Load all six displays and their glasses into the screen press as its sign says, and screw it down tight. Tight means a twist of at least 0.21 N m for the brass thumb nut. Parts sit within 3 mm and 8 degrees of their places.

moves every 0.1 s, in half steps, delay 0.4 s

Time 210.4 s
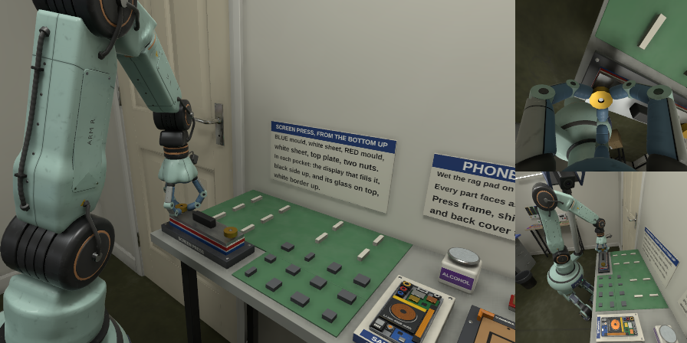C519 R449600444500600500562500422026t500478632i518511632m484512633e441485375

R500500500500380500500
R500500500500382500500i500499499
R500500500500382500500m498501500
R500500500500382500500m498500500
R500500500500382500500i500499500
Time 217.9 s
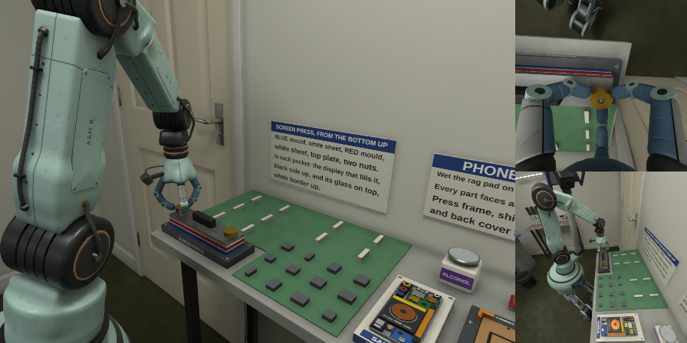C519 R448600444500600500453499588033t500475631i520514632m480513632e441485374

R500500500500380498500m500500501
R500500500500380498500
R500500500500382500500t500504502i497496500m502497501
R500500500500382500500t500500502m503496501
R500500500500396500500t500499501i497496500m503497500
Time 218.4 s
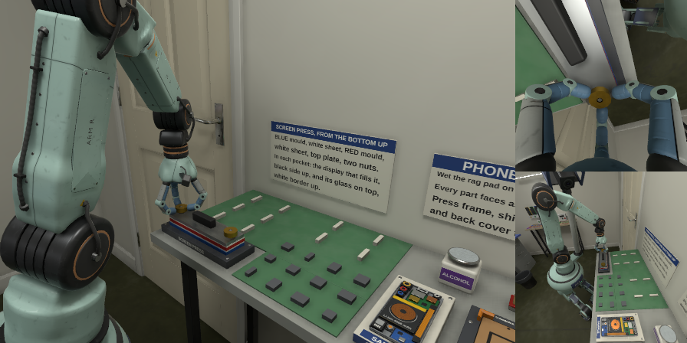C519 R448600444500600500400500507032t500475631i520514632m481513631e441485374

R500500498500482500500t500502499i499498499m502499498
R500500500500568500500t500507497i493495495m507496495
R500500502500610500500t500511494i488492491m512493491
R500500500500618500500t500511494i487492491m513491491
R500498500500620500500
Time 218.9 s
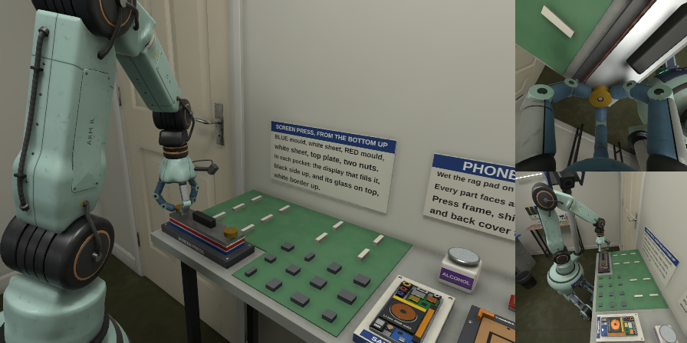C519 R448600444500600500456500410028t500476633i518512633m482510633e441485375

R502498498500618500500
R502498498500618500500i487493491
R502498498500620500500m513492490
R499498496500620500500
R499498496500620500500
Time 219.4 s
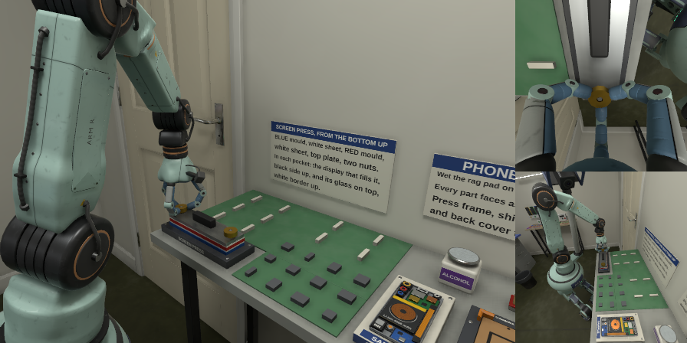C519 R448600444500600500402500479025t500478632i517511632m483510632e441485375

R499498496500618502500
R499498496500618502500
R499498496498620500500
R497498496498620500500
R497498494500620500500
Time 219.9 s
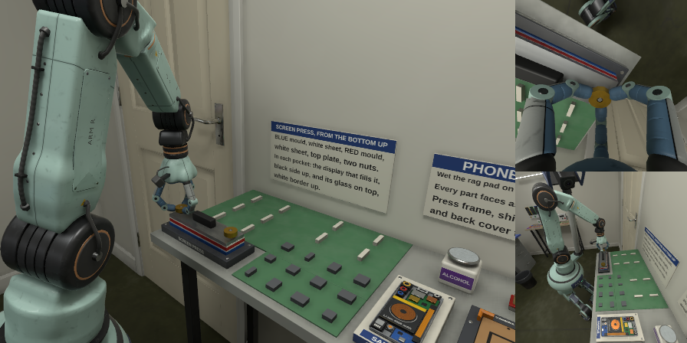C519 R448600444500600500439500579025t500478632i516512632m482510632e441485375

R497498494500620500500
R497498496500618502500
R495498497500618502500
R495498497500618500500
R495498497500618500500
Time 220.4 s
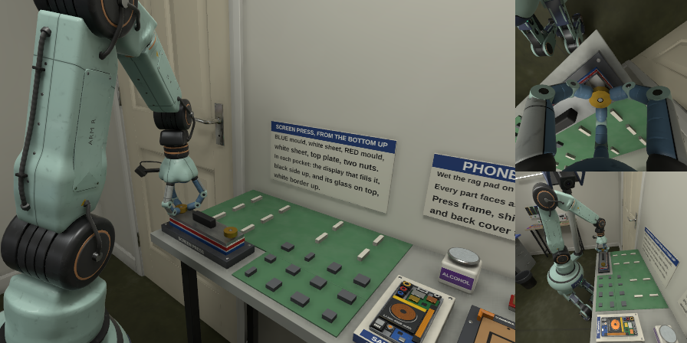C519 R449600444500600500545500590025t500479632i516512632m483511632e441485375

R496498499500620500500
R496498499500618500500
R496498499500620500500
R496498499500618502500
R496498501500620502500
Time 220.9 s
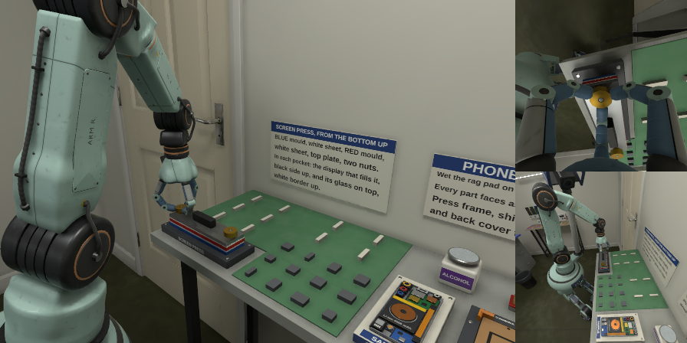C519 R449600444500600500600500499026t500479632i517512632m483512632e441485375

R498498500500610500500t500508495i485493490m512489490
R498498500500570500500
R498498500500526500500
Ri483496490m510488491
hold
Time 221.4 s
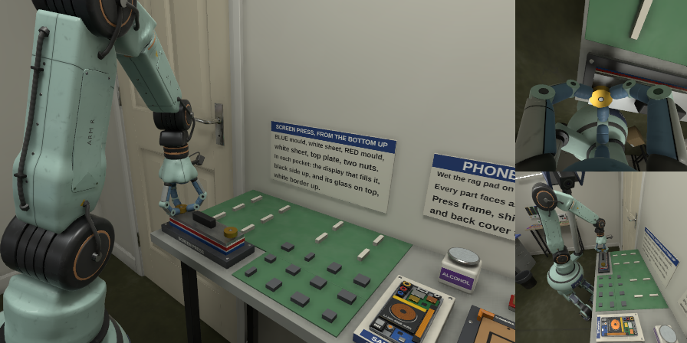C519 R448600444500600500543500410026t500479632i518511632m485512632e441485375

Rt500507496i487496493m507490493
Rt500502499i495499498m503497498
Rt500499500i501500500m499501500
Rt500497500i503501500m497502500
Rt500496500i503502500
hold
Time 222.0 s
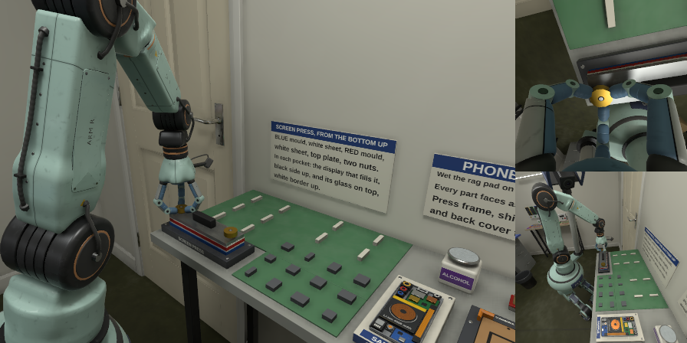C519 R448600444500600500514500401026t500478632i519510632m486513632e441485374

Rt500499500
Rm496500500
R502500500500492500500t500501500i499500500m496499500
R500500500500452500500m496498500
R500500500500408500500
R500500500500388500500
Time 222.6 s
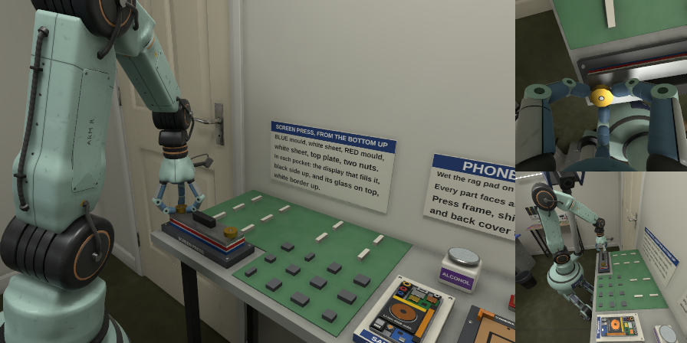C519 R448600444500600500513500401033t500474632i522512633m483515632e441485374

R500500500500384500500
R500500500500384500500
R500500500500384500500
R500500500500384500500
R500500500500382500500
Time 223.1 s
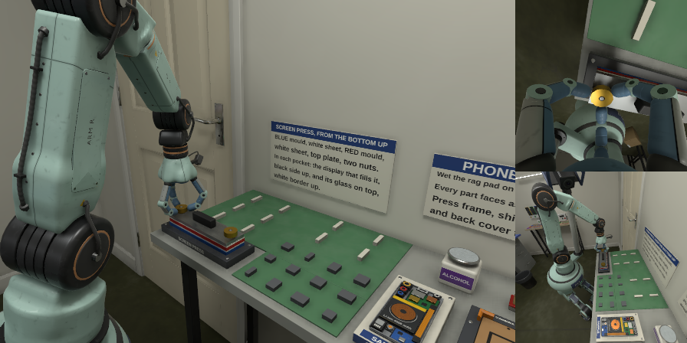C519 R448600444500600500556500417034t500475632i522512633m479513632e441485374

R500500500500384500500
R500500500500386500500t500505500i495497499m504497500
R500500500500384500500
R500500500500400500500i495498500
R500500500500474500500t500503500i501500500m500501500
